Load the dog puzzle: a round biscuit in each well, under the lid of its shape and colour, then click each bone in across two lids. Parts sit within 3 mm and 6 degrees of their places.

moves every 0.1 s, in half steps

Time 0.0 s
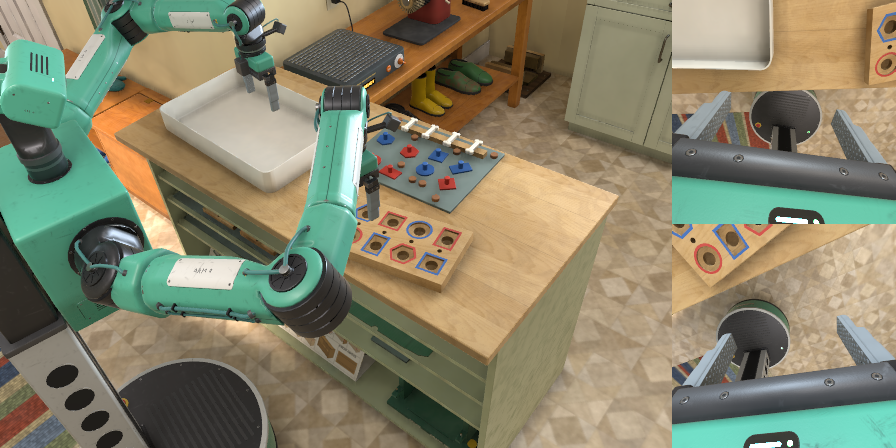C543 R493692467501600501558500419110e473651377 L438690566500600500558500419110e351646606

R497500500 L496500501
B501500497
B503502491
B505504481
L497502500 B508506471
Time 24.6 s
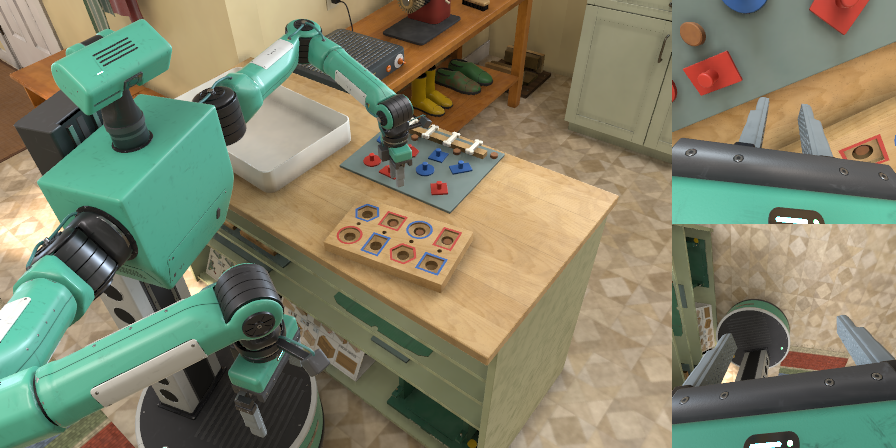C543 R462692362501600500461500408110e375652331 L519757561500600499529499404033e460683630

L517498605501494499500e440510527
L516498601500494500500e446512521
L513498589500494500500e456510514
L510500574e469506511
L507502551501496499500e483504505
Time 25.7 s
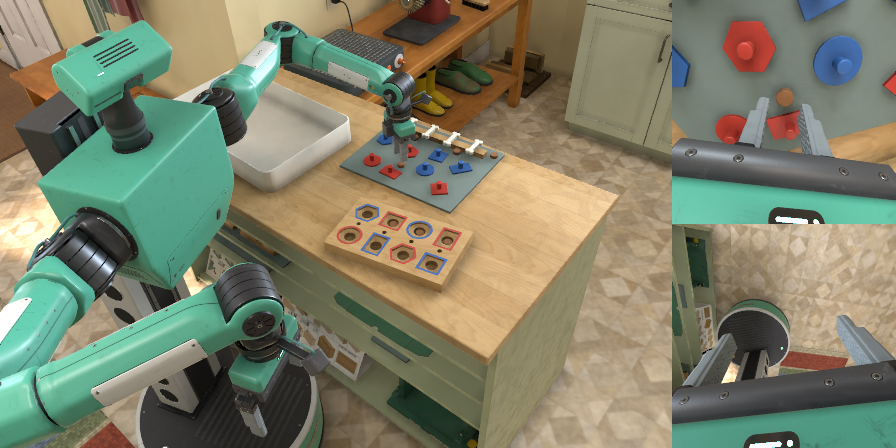C543 R462692362501600500461500408110e375652331 L523758587501600500534499406033e445686636

L500524500
L500530500
L500526500
L499518499
L497510500
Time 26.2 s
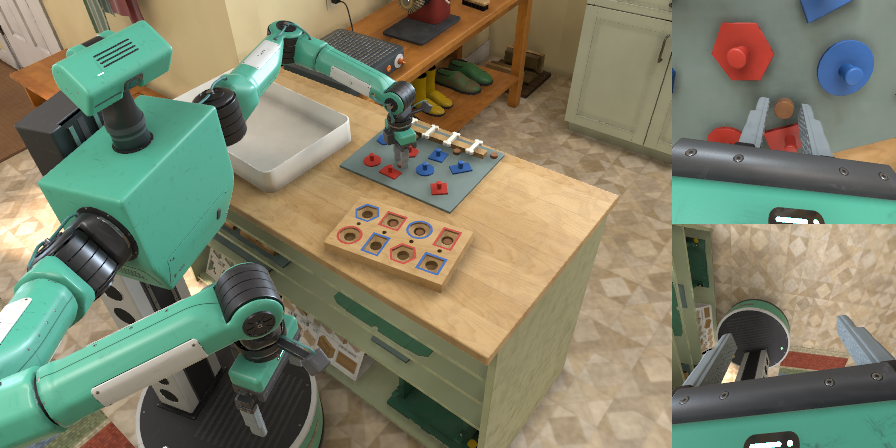C543 R462692362501600500461500408110e375652331 L523765587501600500534500406033e447685636

L497504500
hold
hold
L499496499500500500484
hold
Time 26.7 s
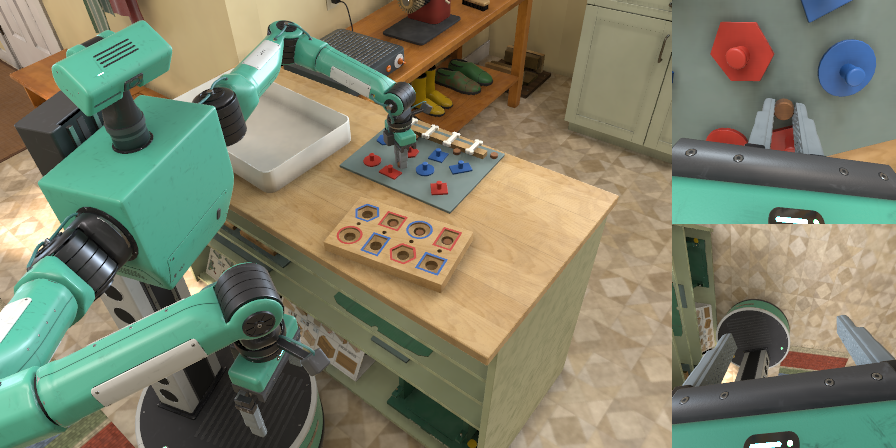C543 R462692362501600500461500408110e375652331 L523765587501600500534500406020e447685636

hold
hold
hold
hold
L499484499
L494466494
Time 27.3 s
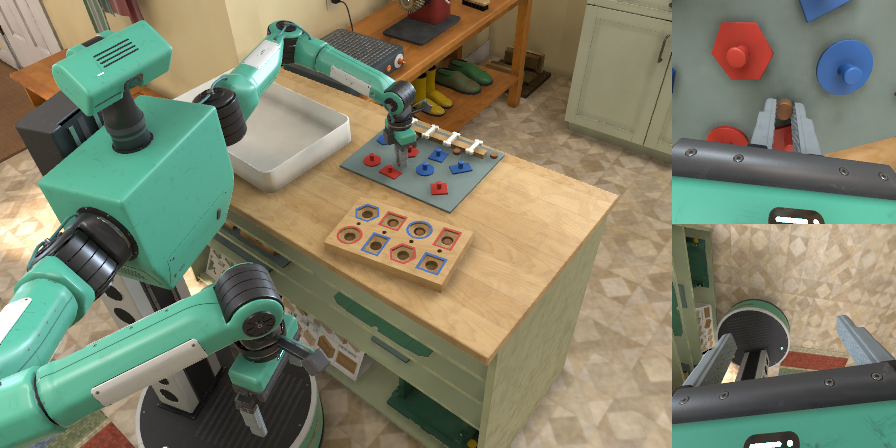C543 R462692362501600500461500408110e375652331 L523764587501600500534500406018e447685636

L485448476
L474440453
L462454428
L455474413
L450490404
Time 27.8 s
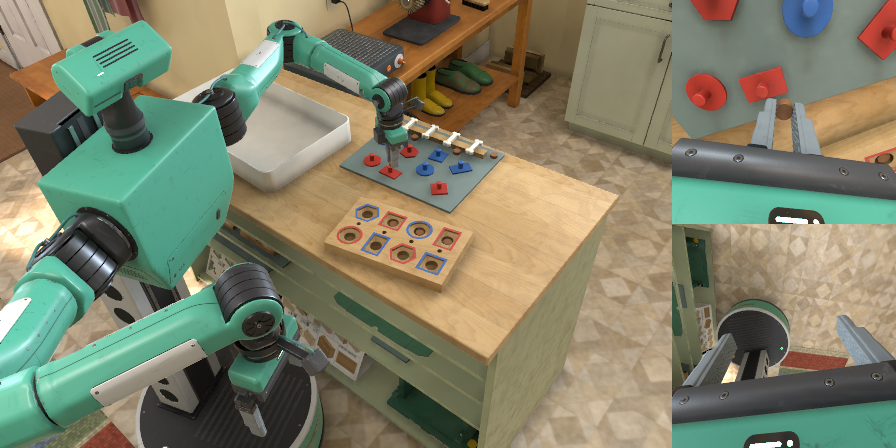C543 R462692362501600500461500408110e375652331 L515753571501600500534500406018e448685635

L449496403500500503500
L450500404
L451500403
L450500404
Re503500500 L451502405e570490461
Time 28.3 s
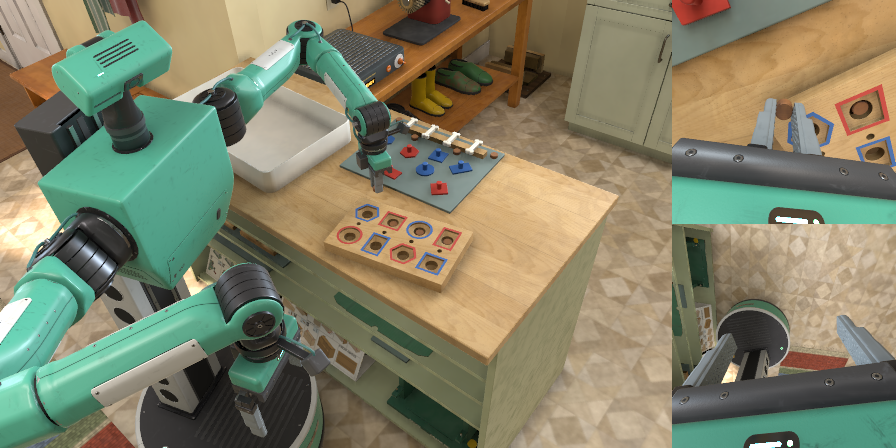C543 R462692362501600500461500408110e375652331 L503753545500600500534500406018e462684629

L457508420e568490458
L468512434e559490460
L477518458
L486516477
L493510493
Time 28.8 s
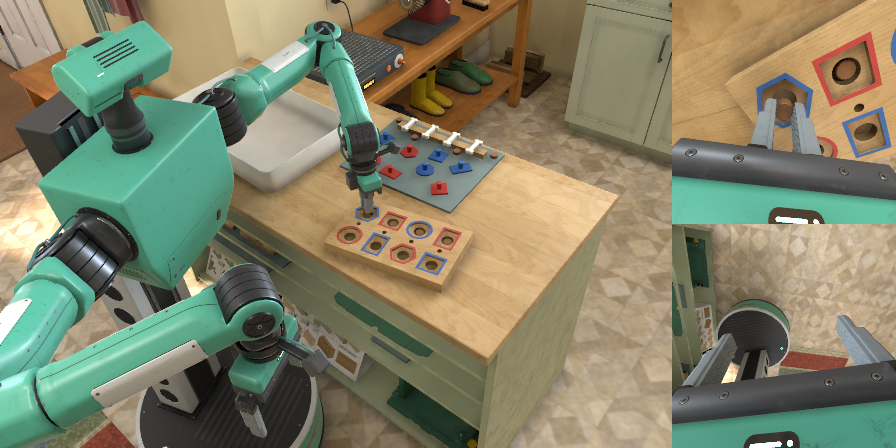C543 R462692362501600500461500408110e375652331 L496757533499600500534500406018e474682621

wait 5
L499500501
hold
hold
hold
L499506501
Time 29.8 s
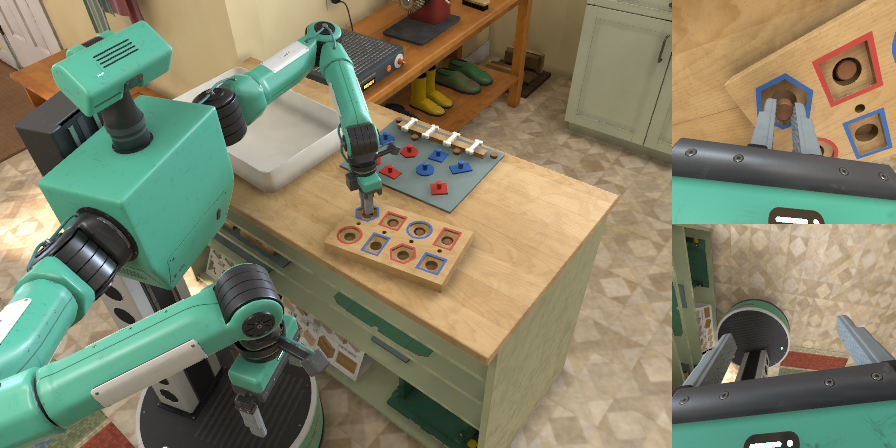C543 R462692362501600500461500408110e375652331 L496758533499600500534500406018e475682621

L499512501
L499516501
L499514499
L497510500
L497506500500500500504
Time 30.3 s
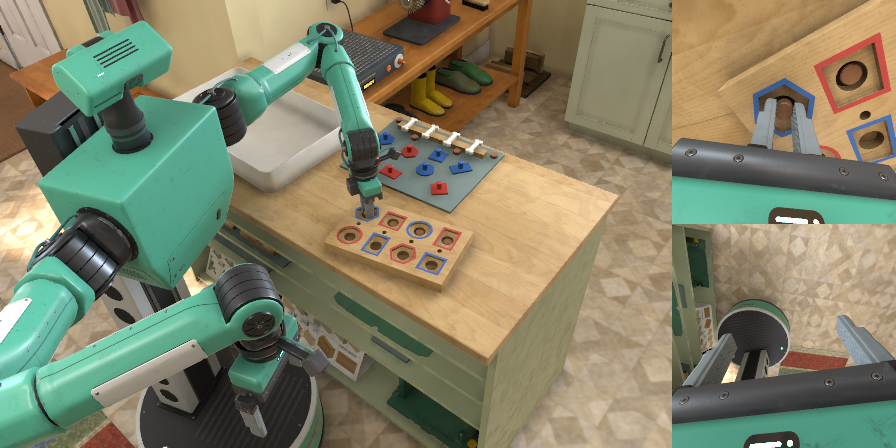C543 R462692362501600500461500408110e375652331 L496761533499600500534500406019e475683621

L499504501
hold
hold
L499482501
L504466507500496500503
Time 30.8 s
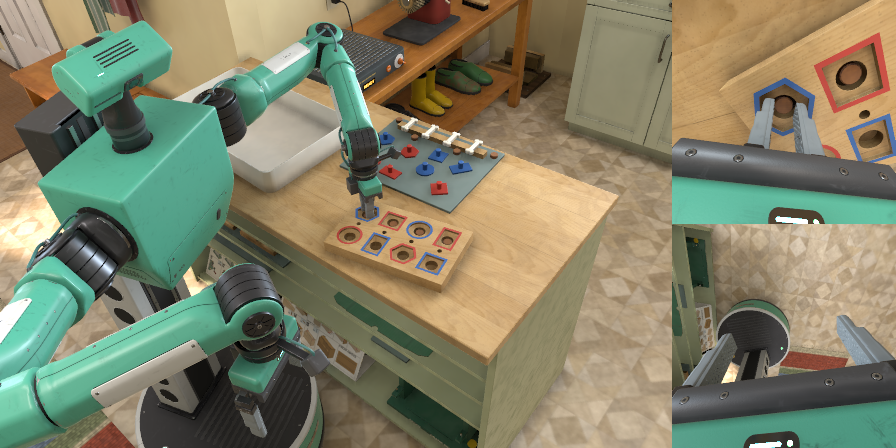C543 R462692362501600500461500408110e375652331 L497760533499600500535500406025e475683621

L529464530500486500500
L557474554500476500500
L573486571500468500500
L579494577501466499500
L580498578501466499500
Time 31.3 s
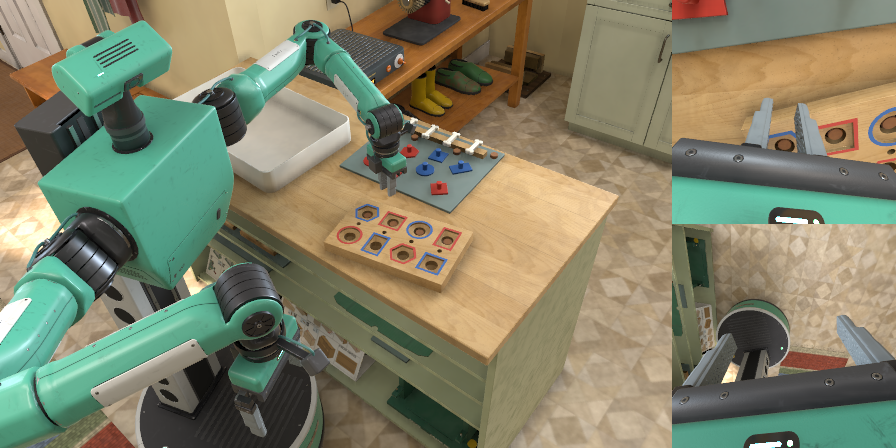C543 R462692362501600500461500408110e375652331 L513755549499600500556500417025e466683627

L583498578501466499500
L582498577500466500500
L580498576500468500500
L582498577500468497500
L582498577500466497500
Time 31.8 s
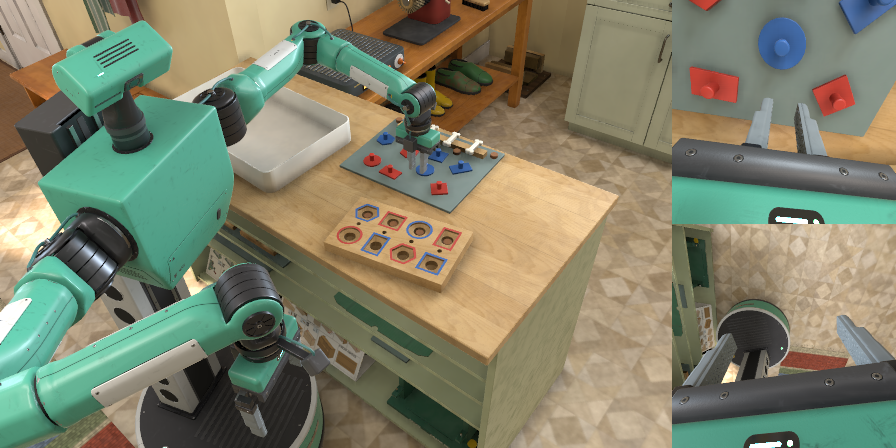C543 R462692362501600500461500408110e375652331 L535755569499600499578500438025e464683628

L580498576501466499500
Re503500500 L580498576501466499500e527490482
L582498577501468499500
L582498574501468499500
L569504567501468499500
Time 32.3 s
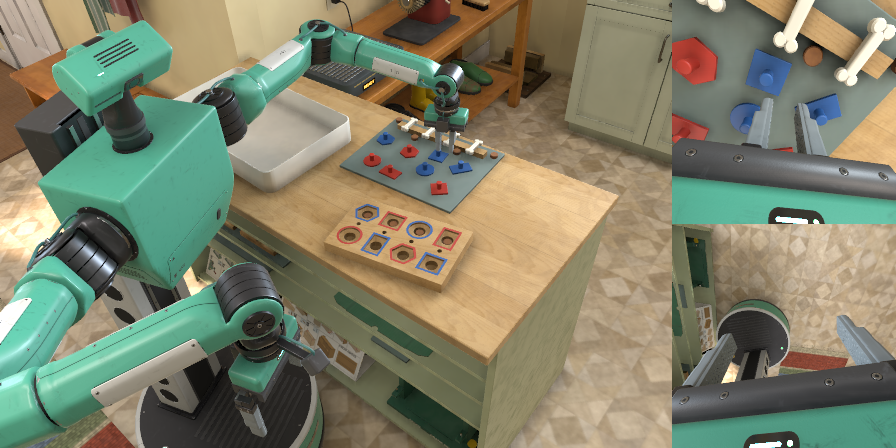C543 R462692362501600500461500408110e375652331 L555756588499600500592501461025e471682624

L557506554501472499500
L539508538501480499500
L522510520501486499500
L508506509
L501500501
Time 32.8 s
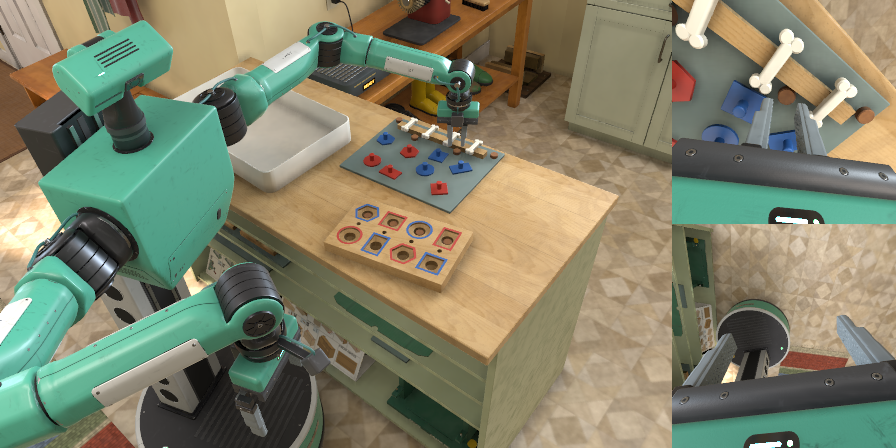C543 R462692362501600500461500408110e375652331 L564758597499600500598501478025e476682620

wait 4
L497498497
hold
hold
L497496500
hold
hold
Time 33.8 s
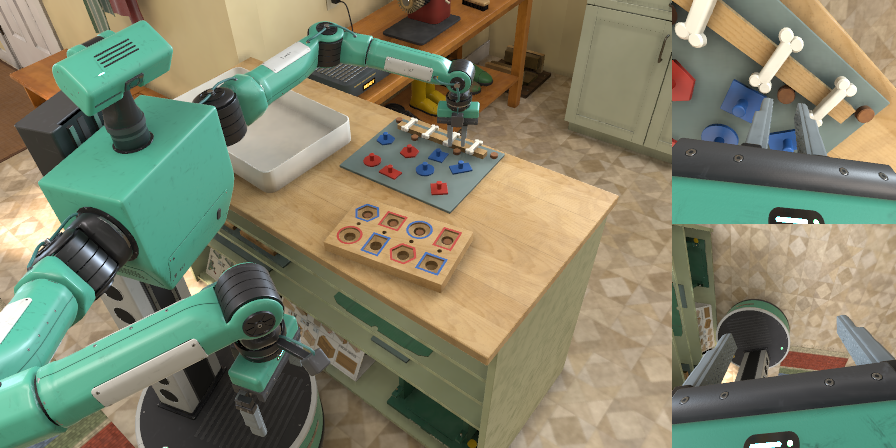C543 R462692362501600500461500408110e375652331 L564758597500600500597500478025e476682620

L499502499
L501510499
L501518499
L499522499
L497522500
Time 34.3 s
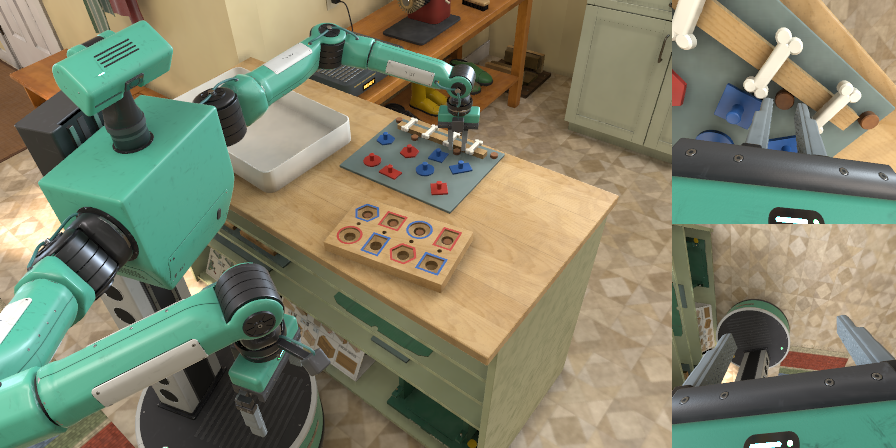C543 R462692362501600500461500408110e375652331 L565763596500600500597501478025e477683619

L497518500
L497516500
L497518500500500500493
L497518500
hold
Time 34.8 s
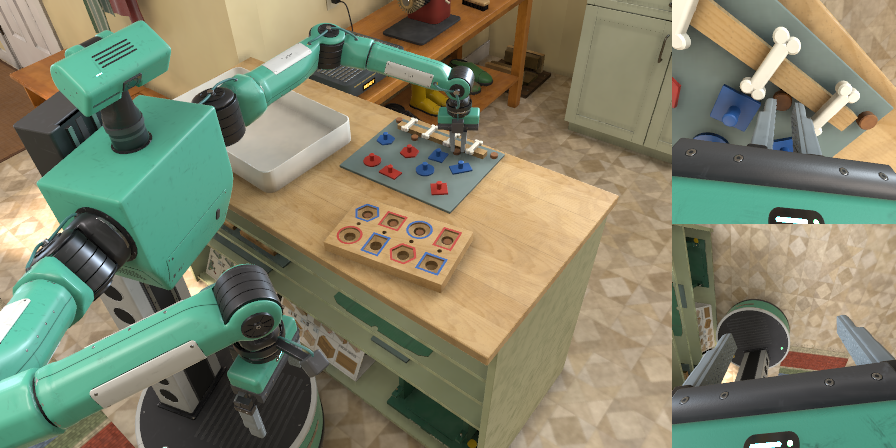C543 R462692362501600500461500408110e375652331 L565763596502600501597498478018e477683619

hold
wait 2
L500500500500500500500
hold
L499500501
L496500501
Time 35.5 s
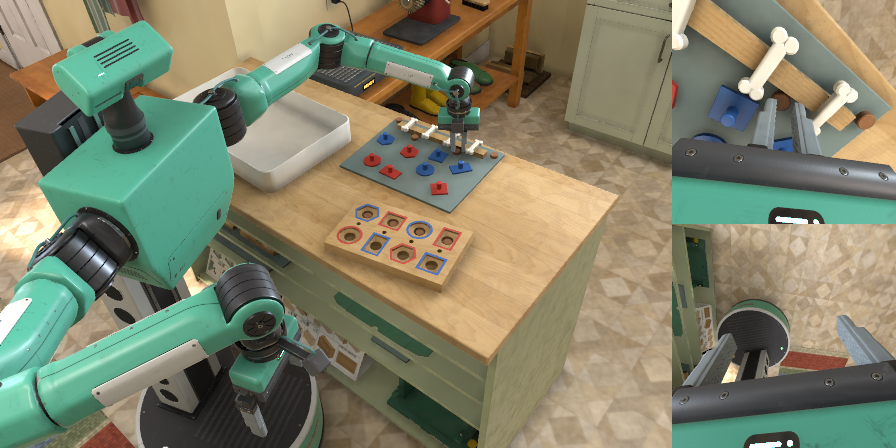C543 R462692362501600500461500408110e375652331 L566763596503600501597497478018e477683619

L497496500500500500500
hold
hold
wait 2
L499498499500500500507
hold
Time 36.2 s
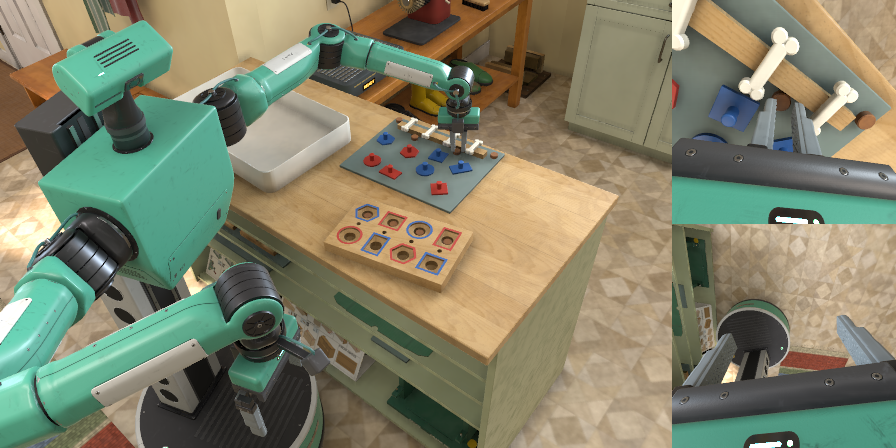C543 R462692362501600500461500408110e375652331 L566763596503600501597497478019e477683619

hold
hold
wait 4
L494498500498500504500
L494498500498500507500
hold
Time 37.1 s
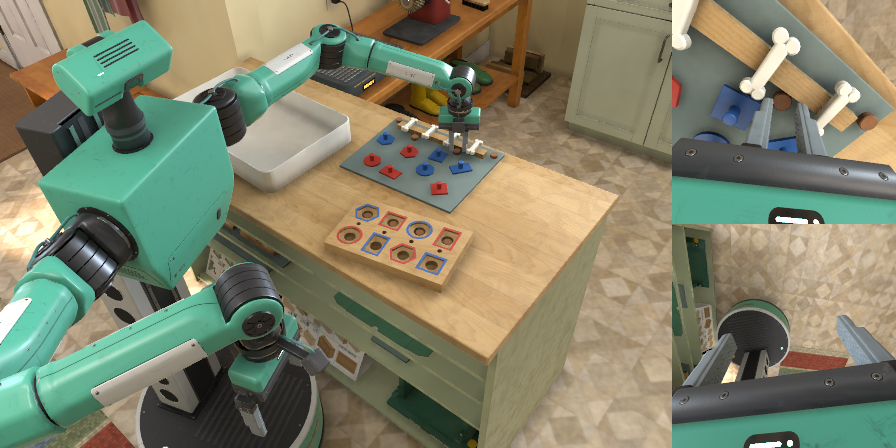C543 R462692362501600500461500408110e375652331 L565763596500600500597500478025e478683619

L497498500
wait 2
L494500500
L493498501
L493482501500502500500
L493468501500506503500
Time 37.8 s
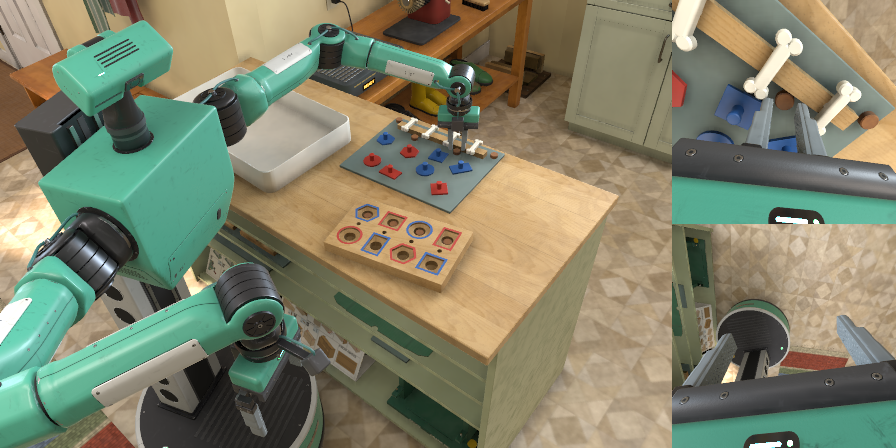C543 R462692362501600500461500408110e375652331 L565761597500600500597500477025e477683619

L493472498500508503500
L494490497500506503500
L497498497500504503500
hold
hold
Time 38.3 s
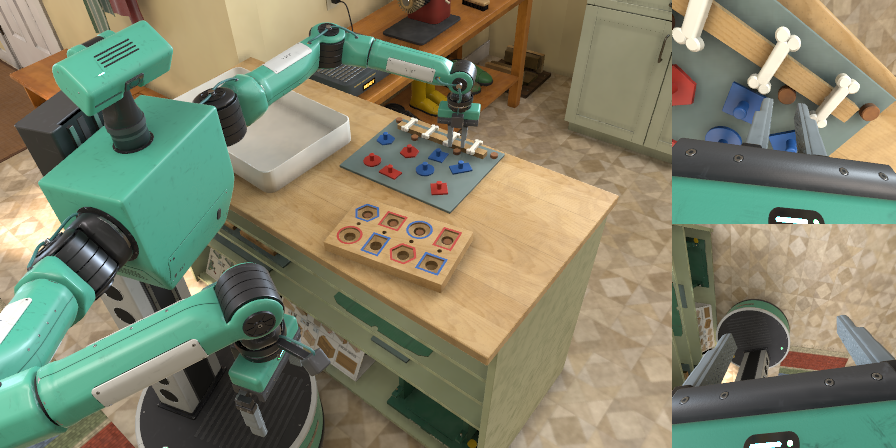C543 R462692362501600500461500408110e375652331 L564759596497600500596503473025e477683619

L497498500
hold
L499504499
L499508499
L499516499
L499520499
L497522500
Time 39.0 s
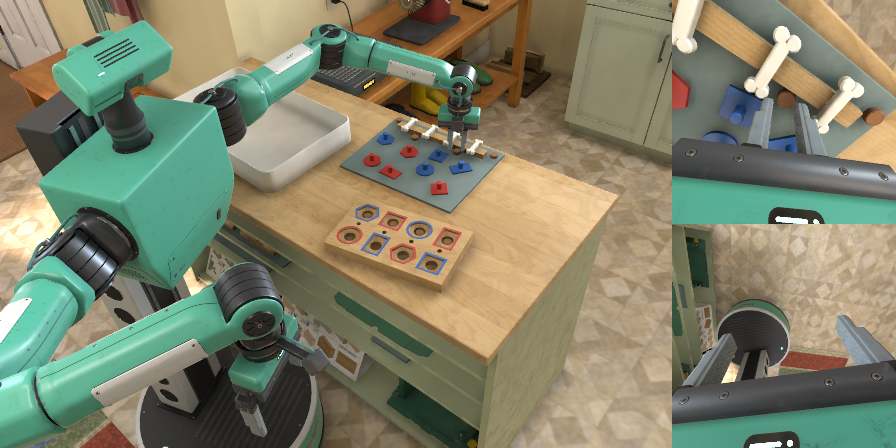C543 R462692362501600500461500408110e375652331 L564762596497600500596503473025e478683618

L497518500
L497512500
L499506499
hold
hold
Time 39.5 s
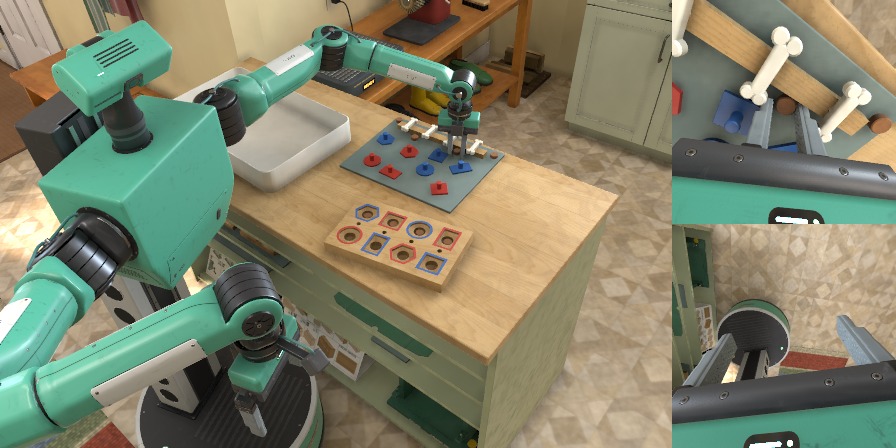C543 R462692362501600500461500408110e375652331 L564765596497600500596503473025e479684618

hold
L497500500500500500493
hold
hold
hold
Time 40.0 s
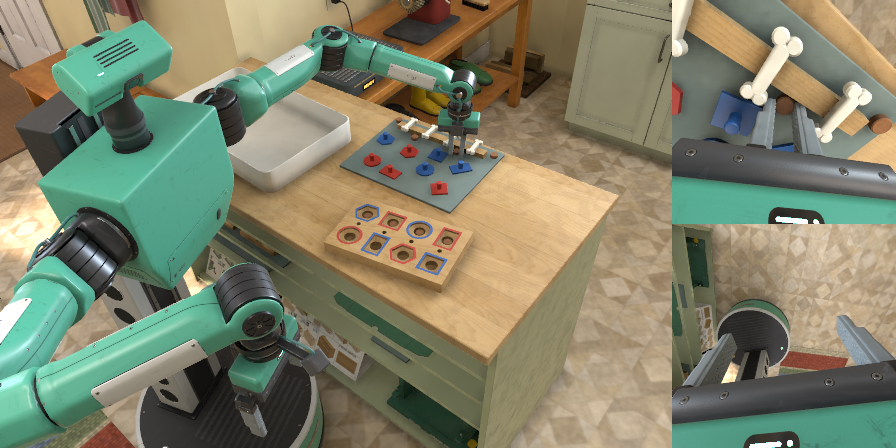C543 R462692362501600500461500408110e375652331 L564766596497600500596503473019e479684618

hold
hold
hold
L497482497
L495464489500502500500
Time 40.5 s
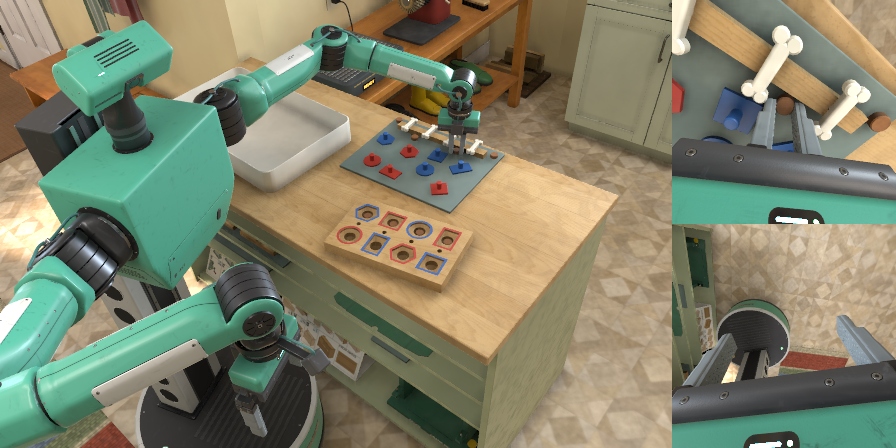C543 R462692362501600500461500408110e375652331 L564765596497600500596503473018e478684618

L487450463500506497500
L476448432500506497500
L470464407500506500500
L467482393500506500500
Re503500500 L467496387500508500500e525492479
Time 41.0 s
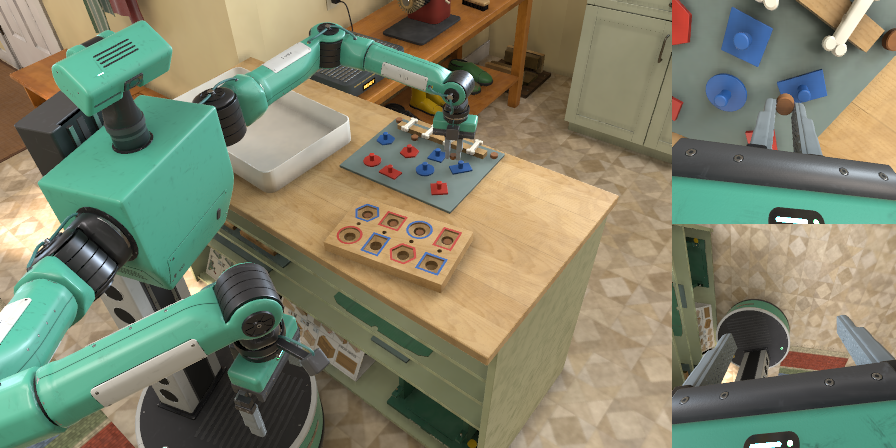C543 R462692362501600500461500408110e375652331 L558755575498600500594502467018e478682619

L466498389500508500500e529490475
L466496389499508501500
L464498390499506501500
L466498389500506500500
L466498389500506500500
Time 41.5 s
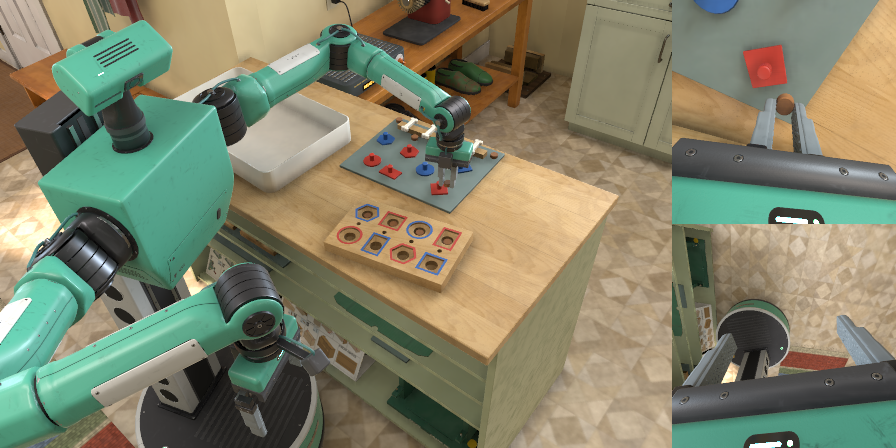C543 R462692362501600500461500408110e375652331 L550755546498600501592502461018e485681612

Re503502500 L466498389499508499500e544492453
L464498390499508499500
L464496390500506500500
L466498389499506501500
L467500390499508501500
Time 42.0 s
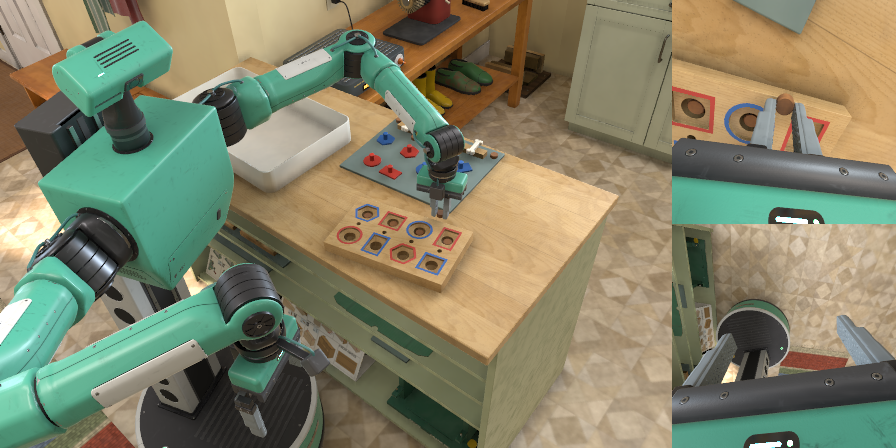C543 R462692362501600500461500408110e375653331 L541755516498600500590502456018e497680598

L467498390499508499500e546492423
L464498390499506499500
L466498392499506499500
L470504404500506500500
L474506420500506500500
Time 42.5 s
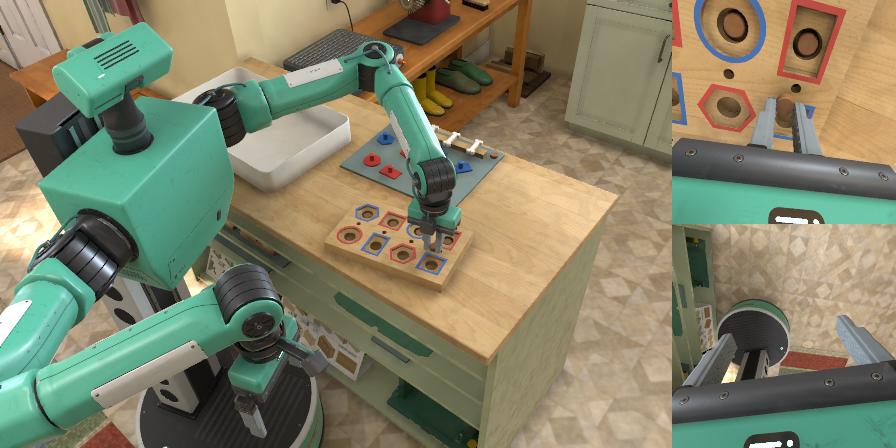C543 R462692362501600500461500408110e375653331 L533756489499600501587502450018e508679578

L480510444
L489512469497504500500
L495508489
hold
hold
L499498501
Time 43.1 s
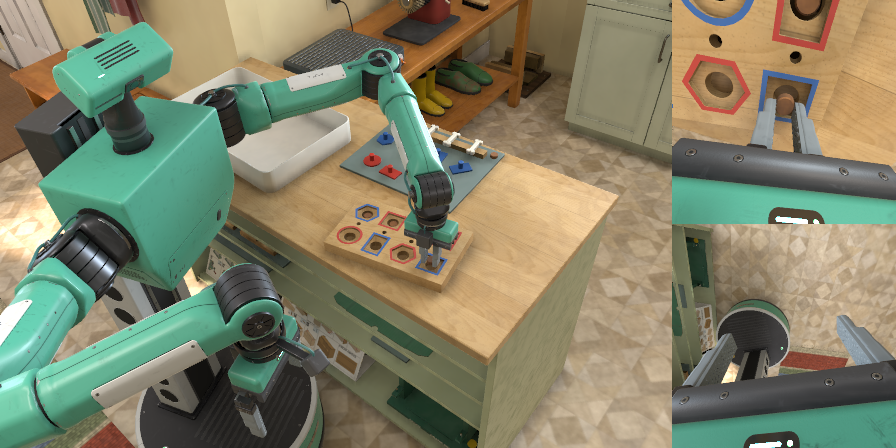C543 R462692362501600500461500408110e375653331 L531758483499600500586501448018e510681571

hold
hold
L500498503
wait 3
L500504503
L501510501501498499500
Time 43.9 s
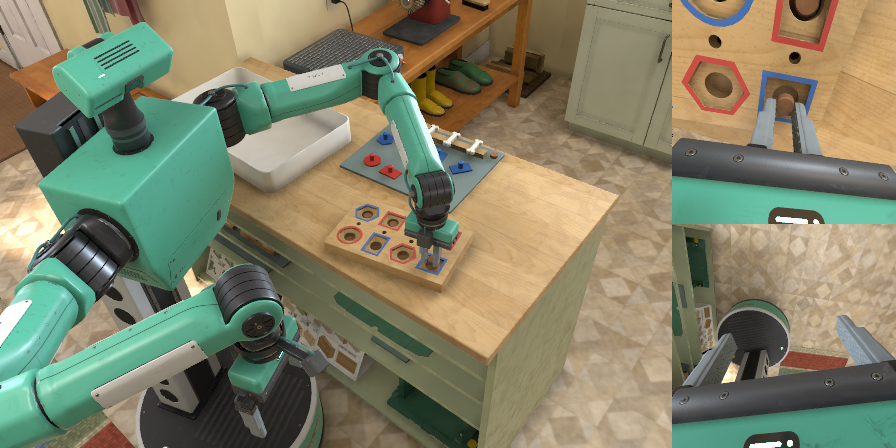C543 R462692362501600500461500408110e375653331 L532758483499600500586501448018e510681571

L499514501
L497514500500500500500
L499510501
L500506503500500500503
hold
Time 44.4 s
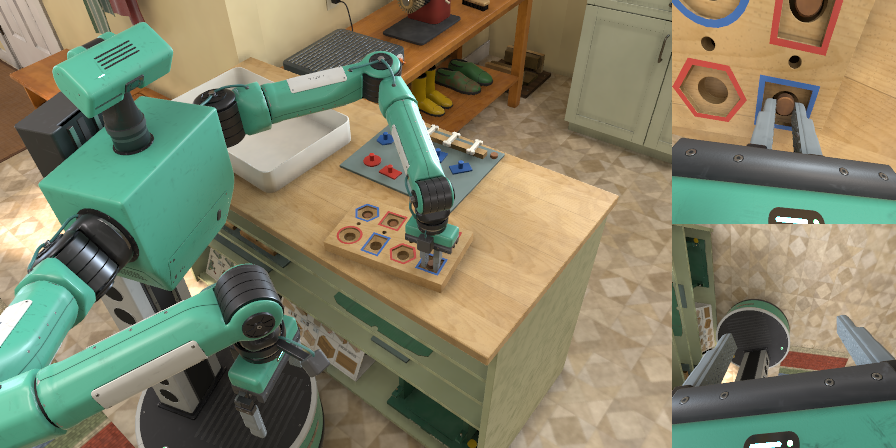C543 R462692362501600500461500408110e375653331 L532762483499600500586501449021e510683571

hold
hold
hold
hold
L499480501
L504464510500502500512
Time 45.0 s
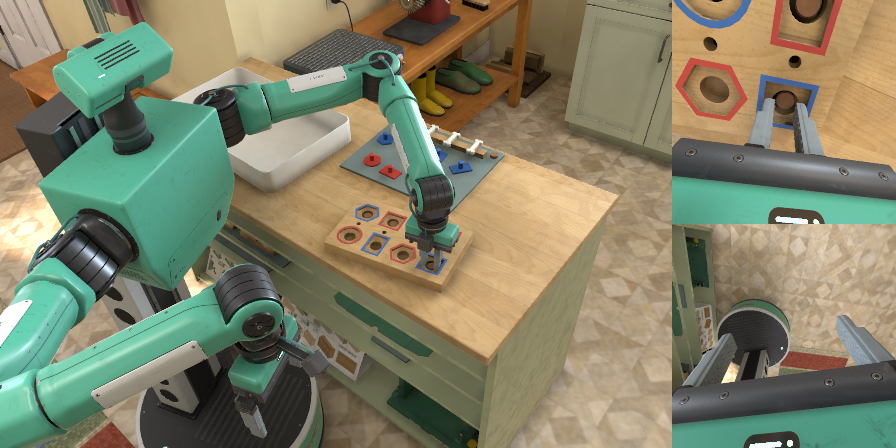C543 R462692362501600500461500408110e375653331 L532759483499600500586501449023e510682571

L520464542499508499500e489482532
L539476576500514500500e480486555
L553488599500516500500e474496566
L555496605500518500500e473502562
L555498605500518500500e470500562
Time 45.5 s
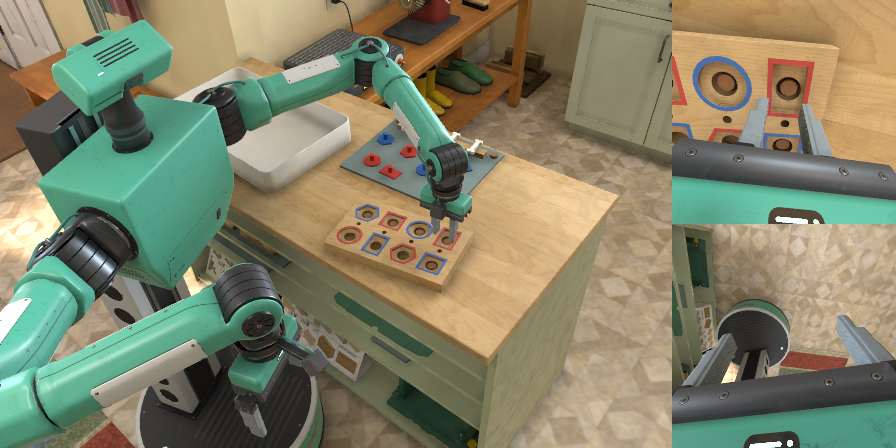C543 R462692362501600500461500408110e375652331 L544755504499600500578501438033e505679585

L555498605500518500500e472506554
L556498602500518500500e473506547
L556500602500520500500e475502540
L554500603500520500500
L556496602501518499500
